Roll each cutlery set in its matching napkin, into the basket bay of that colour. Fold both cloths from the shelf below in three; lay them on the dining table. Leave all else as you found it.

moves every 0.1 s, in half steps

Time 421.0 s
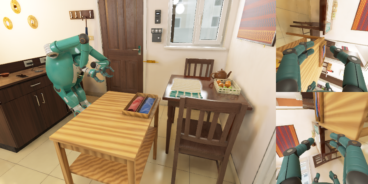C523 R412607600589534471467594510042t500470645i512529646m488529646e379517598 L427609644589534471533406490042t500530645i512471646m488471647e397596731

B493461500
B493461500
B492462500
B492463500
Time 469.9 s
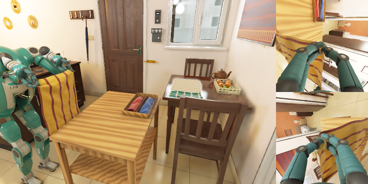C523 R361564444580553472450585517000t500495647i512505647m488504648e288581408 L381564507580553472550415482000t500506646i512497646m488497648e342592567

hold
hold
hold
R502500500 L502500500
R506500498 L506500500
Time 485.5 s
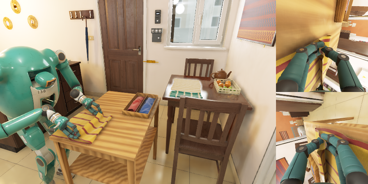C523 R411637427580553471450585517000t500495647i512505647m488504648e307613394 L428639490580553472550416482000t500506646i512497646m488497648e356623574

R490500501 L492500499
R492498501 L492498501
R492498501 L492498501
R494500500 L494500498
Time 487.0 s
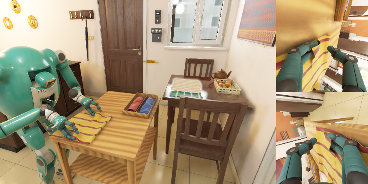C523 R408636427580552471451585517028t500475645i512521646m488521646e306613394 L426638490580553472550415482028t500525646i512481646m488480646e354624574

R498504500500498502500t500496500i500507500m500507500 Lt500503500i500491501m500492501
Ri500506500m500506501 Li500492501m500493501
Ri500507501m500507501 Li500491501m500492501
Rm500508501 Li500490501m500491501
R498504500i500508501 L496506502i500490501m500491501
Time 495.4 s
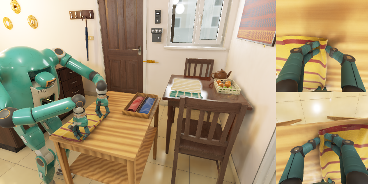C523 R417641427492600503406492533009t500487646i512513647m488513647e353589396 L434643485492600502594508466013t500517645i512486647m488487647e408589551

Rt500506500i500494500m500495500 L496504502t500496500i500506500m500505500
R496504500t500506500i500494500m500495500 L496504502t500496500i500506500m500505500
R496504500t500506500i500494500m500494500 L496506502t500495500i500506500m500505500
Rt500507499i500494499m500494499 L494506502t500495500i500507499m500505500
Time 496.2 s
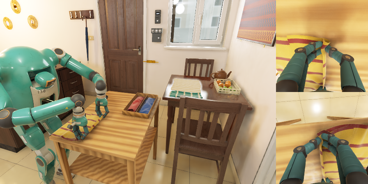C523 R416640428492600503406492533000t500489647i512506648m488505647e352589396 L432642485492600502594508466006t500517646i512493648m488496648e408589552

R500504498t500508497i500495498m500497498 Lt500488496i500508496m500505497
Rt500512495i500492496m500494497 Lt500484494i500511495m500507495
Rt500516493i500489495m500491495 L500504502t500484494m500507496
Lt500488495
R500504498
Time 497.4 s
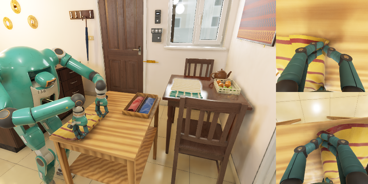C523 R416639428492600503406492533000t500493646i512505647m488505646e352589396 L432642485492600503594509466000t500511645i512497646m488497646e408589551

R498466500498502496500e503482484 L500466502500498496500e513480509
R498458500498500496500e504468476 L498456502500500494500e519466515
R498452500498500494500e504462474 L498452502498500494500e521460516
R498450500497500490500e502460472 L500450502497500492500e520460519
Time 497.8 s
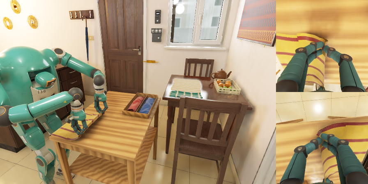C523 R416632428495600501406495534000t500493646i512505647m488505646e353583391 L432634485495600502594505467000t500511645i512497646m488497646e412583554

R500452500495500488500e498466474 L500452502497500488500e515466517
R500450498495500486500e498466476 L498452502495500486500e516466519
R500450498495500484500e496462474 L498450502493500485500e516460521
R500450500495500482500e496468476 L500450500493500483500e514466519
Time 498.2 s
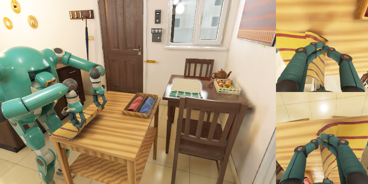C523 R416619428507600497406507533000t500493646i512505647m488505646e352575386 L432621485507600498594493467000t500511645i512497646m488497646e415575559

R500450500495500482500 L500450500495498482500
R502452498493500483500 L502452502495498482500
R504450498493500483500 L504448500493500483500
R504452498492500481500 L504452500492500481500e507468513
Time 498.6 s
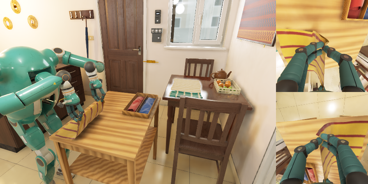C523 R417608428521598493408522533000t500493646i512505647m488505646e352570382 L433610485520598493592478468000t500511645i512497646m488497646e417570561

R506452498492500481500 L506452500492500481500e511456513
R508452495492500481500 L508452497492500481500e509460511
R510454495492500479500 L508456497492500479500
R510452495492500479500 L510452497492500479500
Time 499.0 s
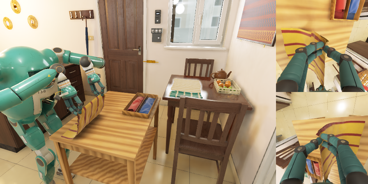C523 R419597427536592487413538531000t500493646i512505647m488505646e351566380 L435599484536592487587462470000t500511645i512497646m488497646e419562564

R510454495492500479500 L510452497492500479500
R510454495492500479500 L510452497492500479500
R510454495492500481500 L510454497492500479500
R512454495492500481500 L512454497494500478500
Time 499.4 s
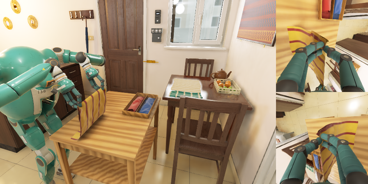C523 R421586426550584482420554528000t500493646i512505647m488505646e351562378 L437588483551584482580446472000t500511645i512497646m488497646e420557565

R512454495492500479500 L512454497494500480500
R512454495492502479500 L512454497492500481500
R514454495492500479500 L512454497492500479500
R514456495492500479500 L514454497492500479500
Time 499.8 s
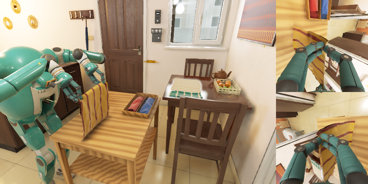C523 R424576425564574477430567525000t500493646i512505647m488505647e351558377 L441578482563574478570433475000t500511645i512497646m488497646e420553565

R514456495492500479500 L514454495492500479500
R516454495492500481500 L514456495492500479500
R515456493492500481500 L516456495492500479500
R513462493492500481500 L514460497492500481500
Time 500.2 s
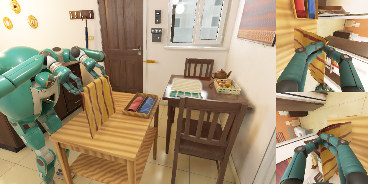C523 R428565424574562474442579521000t500493646i512505647m488505647e351554377 L444567481574562474558421479000t500511645i512497646m488497646e421549566

R512466495495500482500 L512466497493500485500
R510476495497500488500 L510476497495500488500
R506486498498500494500 L506486498497500492500
L502494500
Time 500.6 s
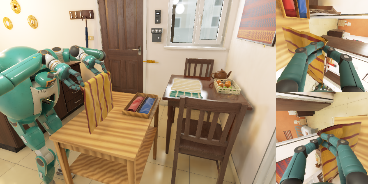C523 R430559423580554472450584518000t500493646i512505647m488505647e351553376 L446561480580553472550415482000t500511645i512497646m488497646e421548566

hold
R500502498
hold
hold
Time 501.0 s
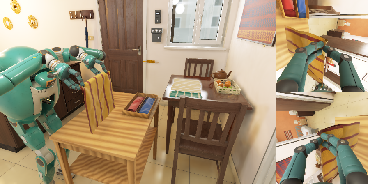C523 R430559423580553472450584518000t500493646i512505647m488505647e351553376 L446561480580553472550415482000t500511645i512497646m488497646e421548566

hold
hold
hold
hold
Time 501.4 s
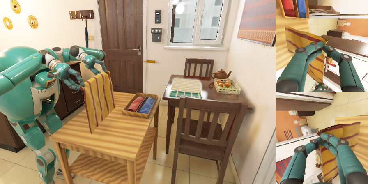C523 R430559423580553472450584518000t500493646i512505647m488505647e351553376 L446561480580553472550415482000t500511645i512497646m488497646e421548566

hold
hold
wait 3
B497503500
B492508500
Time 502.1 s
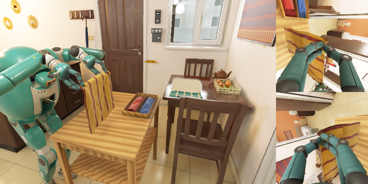C523 R430559423580554472450584518000t500493646i512505647m488505647e350553377 L446561480580553472550415482000t500511645i512497646m488497646e420548567

B486514500
B481520500
B476526500
B472530501
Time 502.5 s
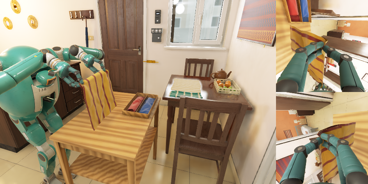C523 R426559432580554472450584518000t500493646i512505647m488505647e346553387 L442561489580553472550415482000t500511645i512497646m488497646e416548577

B469532501
B467534500
R498500500500502498500 B467534500
B468534500
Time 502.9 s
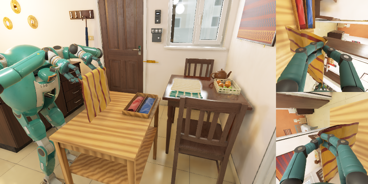C523 R416559453580553472450585518000t500493646i512505647m488505647e337553406 L433561510580553472550415483000t500511645i512497646m488497646e407548596

R500500500500500500500 B470532500
R502500498 B473529500
B476524501
B480519501
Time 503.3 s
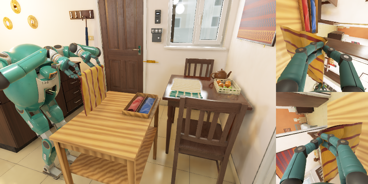C523 R409559470580553472450585518000t500493646i512505647m488505647e330553423 L425561527580553472550415483000t500511645i512497646m488497646e400548613

B486514500
B492509500
hold
B500501500
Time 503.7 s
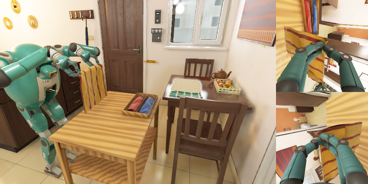C523 R407559476580553472450585518000t500493646i512505647m488505647e328553428 L423561533580553472550415483000t500511645i512497646m488497646e397548618

B501503500
B501505500
B500507500
L502500502 B500510500
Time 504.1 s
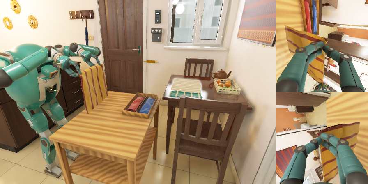C523 R408559477580553472450585518000t500493646i512505647m488505647e329553430 L424561534580553472550415483000t500511645i512497646m488497646e398548620

B500512500
B500513500
B500515500
B501517500
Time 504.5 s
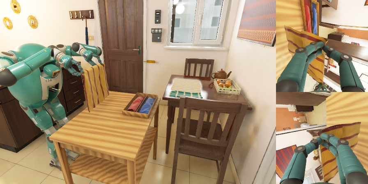C523 R410559482580553472450585518000t500493646i512505647m488505647e331553435 L426561539580553472550415483000t500511645i512497646m488497646e400548625

L500500502 B501519500
B501520500
B501521500
B501523500
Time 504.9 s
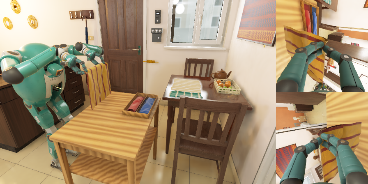C523 R413559489580553472450585518000t500493646i512505647m488505647e334553444 L429561546580553472550415483000t500511645i512497646m488497646e403548633

B501525500
B501527500
B501528500
B501530500
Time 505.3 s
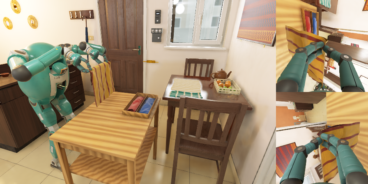C523 R418559501580553472450585518000t500493646i512505647m488505647e338553455 L434561559580553472550415483000t500511645i512497646m488497646e408548644

B501531500
B502532500
B502533500
B501534500
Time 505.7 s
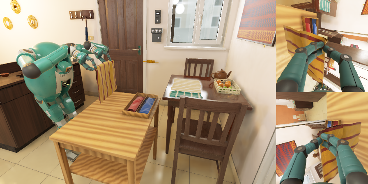C523 R423559515580553472450585518000t500493646i512505647m488505647e344553468 L439561572580553472550415483000t500511645i512497646m488497646e413548657

B501535500
B502536500
B502537500
B501538500
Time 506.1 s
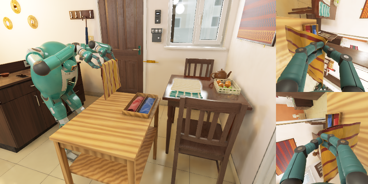C523 R429559530580553472450585518000t500493646i512505647m488505647e350553483 L445561587580553472550415483000t500511645i512497646m488497646e419548672

B501538500
B502539500
B502539500
B502540500
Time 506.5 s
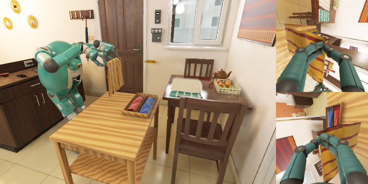C523 R435559546580553472450585518000t500493646i512505647m488505647e356553499 L451561603580553472550415483000t500511645i512497646m488497646e426548688

B502540500
B501540500
B501539500
B502539500
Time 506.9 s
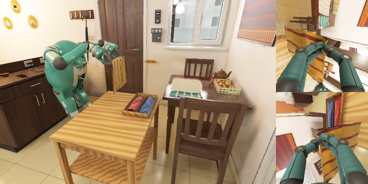C523 R442559562580553472450585518000t500493646i512505647m488505647e363553515 L458561619580553472550415483000t500511645i512497646m488497646e432548705

B502540500
B502540500
B502539500
B501539500
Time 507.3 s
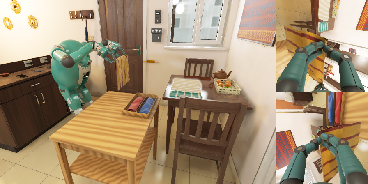C523 R449559579580553472450585518000t500493646i512505647m488505647e369553532 L465561636580553472550415483000t500511645i512497646m488497646e439548721

B501538500
B502537500
B502536500
B501536500
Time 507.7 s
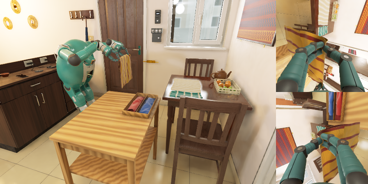C523 R455559594580553472450585518000t500493646i512505647m488505647e376553547 L471561651580553472550415483000t500511645i512497646m488497646e445548737

B501535501
B501534501
B502533500
B502532499
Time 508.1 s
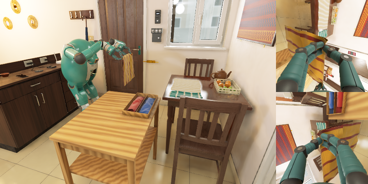C523 R460559608580553472450585518000t500493646i512505647m488505647e381553561 L476561665580553472550415483000t500511645i512497646m488497646e450548751

B501530500
B501529500
B501528500
B501526500
